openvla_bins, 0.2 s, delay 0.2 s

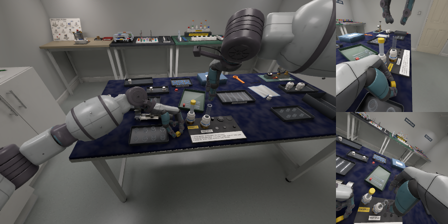R 179 -82 537, 0 76 65, 24 -63 74, 40, tips 21 28 153, 34 88 155, 9 88 154. L 43 95 623, 34 92 18, -80 38 -46, 7, tips 21 -39 153, 23 -78 155, 9 -53 89. Base. Head -1 40. Camera 496, 0 -76 -65

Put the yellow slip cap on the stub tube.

128 128 128 128 128 128 86 128 128 128 128 128 128 128 128 128 128 125 125 135 125 132 0 128 128 128 128 128 128 128 128 127 128 128 128 128 128
